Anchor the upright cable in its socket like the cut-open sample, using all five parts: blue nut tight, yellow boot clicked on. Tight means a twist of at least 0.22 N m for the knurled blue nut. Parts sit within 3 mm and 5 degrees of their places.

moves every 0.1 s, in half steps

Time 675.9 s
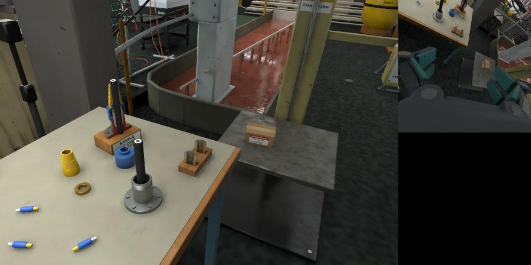C532 R605523339447565555547468582112e737530259

R498500499
B500500504
B500500515
B500500530
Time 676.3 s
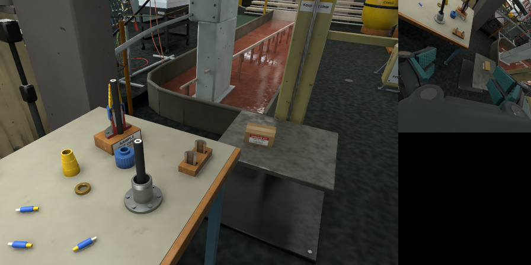C532 R601523340445564553544468584112e736530263

R495500502 B500500544
B500500556
R496500500 B500500563
B500500568
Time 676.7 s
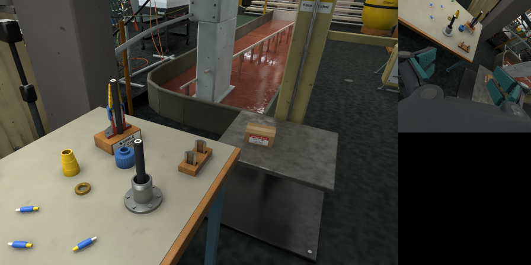C532 R574523344437565543529468590112e722529289

B500500571
B500500569
R498498499 B500500563
B500500555
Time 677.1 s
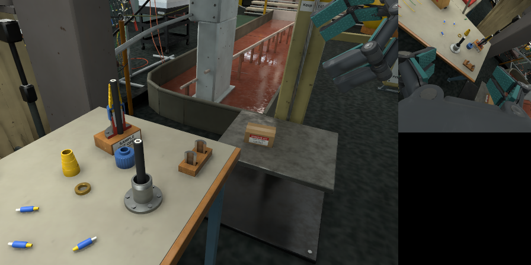C532 R542523343430565530510468594112e698529320

B500500544
B500500530
R503498499 B500500514
R505498498
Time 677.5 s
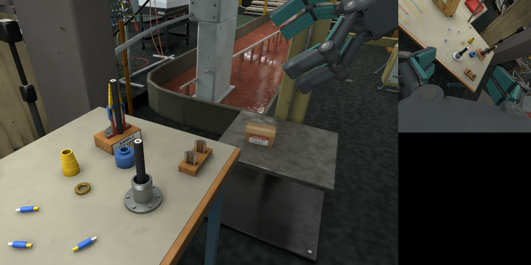C532 R531523341428565524503468595112e684529332

hold
hold
hold
hold
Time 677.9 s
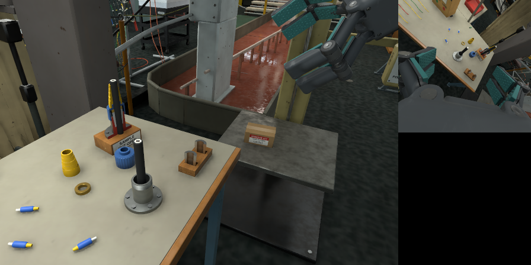C532 R531523341428565524503468595112e685530332

R500500500
R499502506501498498500
R497504512501498494500
R496508518500498491500
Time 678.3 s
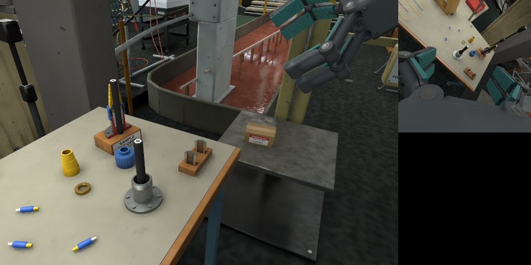C532 R531524343429567524501468595112e684529332

R495510524500496491500
R495512529501494489500
R495514535501492487500
R492518540501490485500
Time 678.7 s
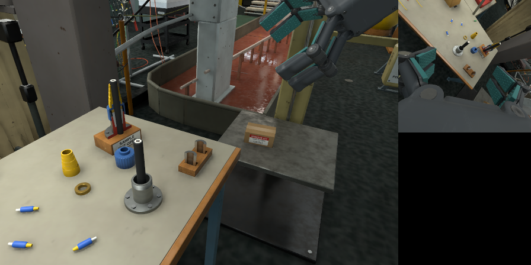C532 R530527350434572520493468594112e682524334

R491522542499490484500
R490524546500488482500
R490526549501486483500
R487528551500484482500e470464526
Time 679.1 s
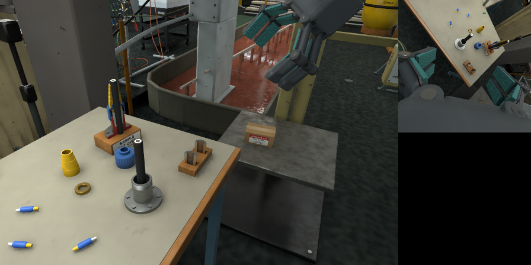C532 R528532361442580514480470593112e678516338

R486532553498484481500e465466528
R483538556498480481500e456468532
R479540554498480481500e456472532
R480540552497478483500
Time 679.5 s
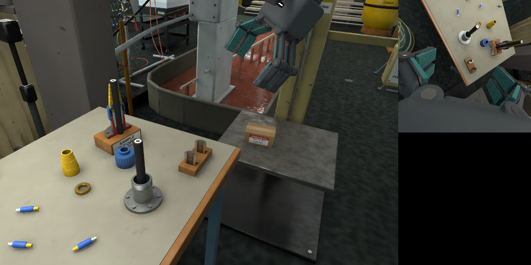C532 R524541373453588504462476589112e669509345

R479542550496478485500
R478546547493478486500e447480533
R474548545493476488500e442488535
R471552544493476490500e440492534
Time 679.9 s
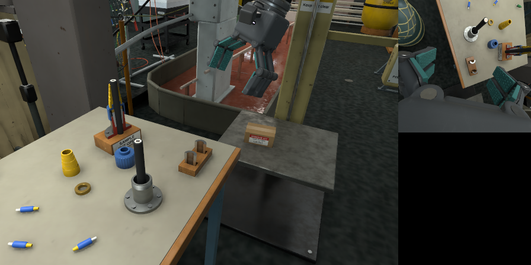C532 R519551383462592491444486582112e657504352

R471552539493476490500e441494532
R470552535493476492500e439498531
R469554532494476495500e440504529
R469556528493478497500e441510527
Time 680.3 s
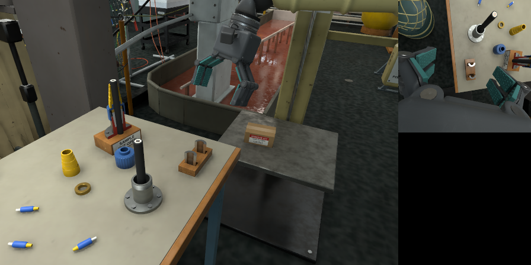C532 R513562390470593480431493572112e643504359

R469556523492478498500e442514526
R470554521491478500500e442518524
R472552518491480500500
R472552513491482500500
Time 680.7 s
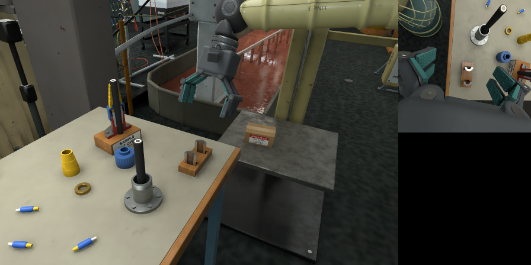C532 R506576396476591467418499558112e630507365

R473548510492484503500
R476544509494486504500
R480540506494488504500
R480536504495488502500
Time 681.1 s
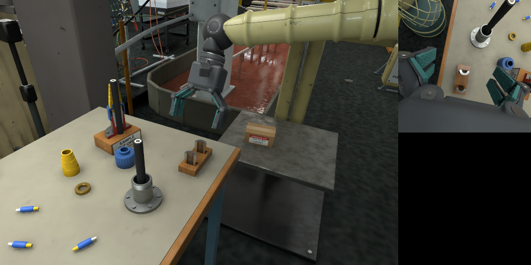C532 R501585398477589460413500549112e620511368

R483532503496490503500
R487526500496492503500
R491520500496496503500
R493512501499498502500
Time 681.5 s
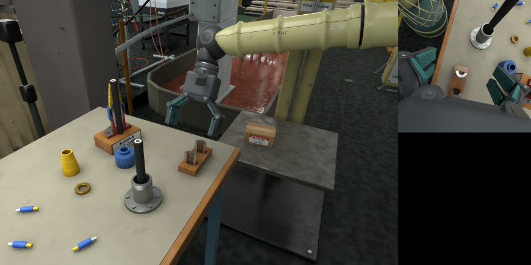C532 R498591399478587455410500544112e614514369

R495506497500498500500
hold
hold
R500498500
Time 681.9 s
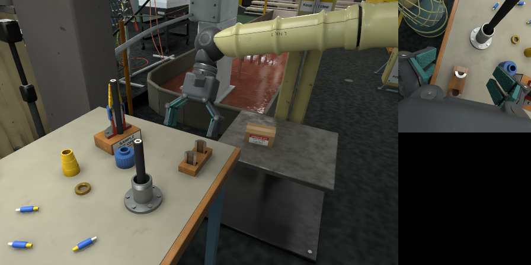C532 R498592398479587455410500543112e613515369

hold
R500502500500500500460
R498514499500500500460
R497530501500500500460
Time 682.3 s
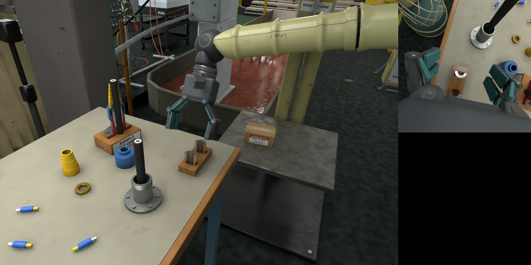C532 R497594399479587455410500543089e613515369

R497550501500500500460
R499562502
R500554500
R499538497
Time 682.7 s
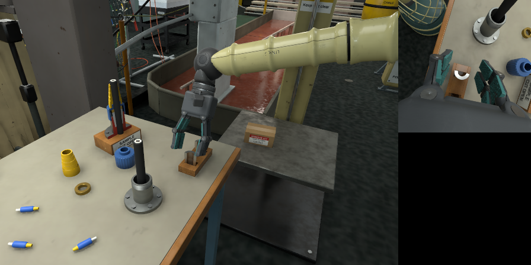C532 R497605399479586454410500543061e610520370

R499522497
R499512497
hold
R500500500
